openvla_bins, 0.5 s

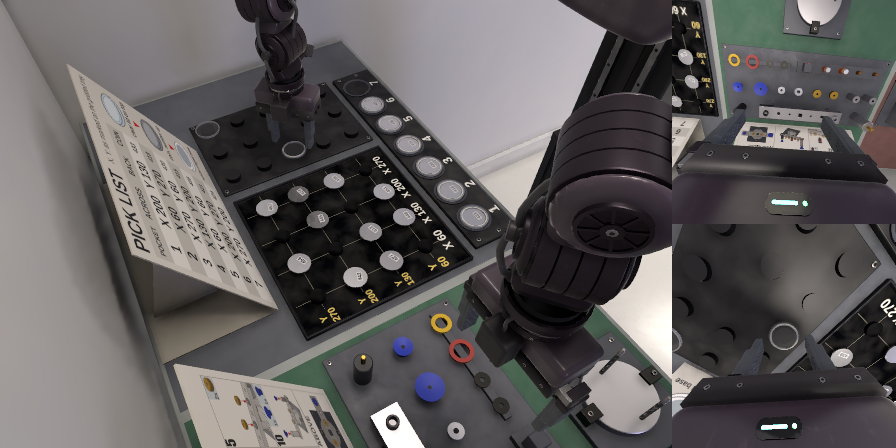R -86 -169 1014, 2 62 79, 96 22 -20, 60. L 171 145 525, 2 62 79, 47 69 -55, 110. Base. Camera 742, -2 -62 -79

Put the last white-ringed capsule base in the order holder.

128 137 139 128 128 128 139 128 128 128 128 128 128 255 128 128 128
